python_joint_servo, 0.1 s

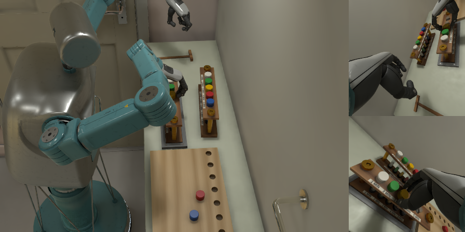R joints 128 2 -92 108 77 -92 106, 447 66 128, 0 -1 -100, 100 0 0, 34, tips 15 22 124, 21 71 125, 4 71 126. L joints 142 75 -101 100 113 -77 -13, 498 355 210, 0 0 -100, -76 65 0, 19, tips 17 -23 106, 17 -71 107, 6 -43 75. Torso joints 191. Base. Camera 367 -965 1066, 6 70 -72, 100 -8 0
right.servo_j([2.232, 0.040, -1.607, 1.884, 1.344, -1.603, 1.842])
right.gripper.move(0.034)
right.move_thumb(0.015, 0.022, 0.124)
right.move_index(0.021, 0.071, 0.125)
right.move_middle(0.004, 0.071, 0.126)
left.servo_j([2.472, 1.305, -1.766, 1.742, 1.973, -1.351, -0.225])
left.gripper.move(0.019)
left.move_thumb(0.017, -0.023, 0.106)
left.move_index(0.017, -0.071, 0.107)
left.move_middle(0.006, -0.043, 0.075)
torso.move(0.191)
base.move(0.000, 0.000, 0.000)

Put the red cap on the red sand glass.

right.servo_j([2.262, 0.123, -1.563, 1.918, 1.384, -1.626, 1.788])
right.gripper.move(0.037)
right.move_index(0.021, 0.073, 0.125)
right.move_middle(0.004, 0.073, 0.125)
left.servo_j([2.472, 1.305, -1.766, 1.742, 1.973, -1.350, -0.224])
left.move_thumb(0.018, -0.023, 0.106)
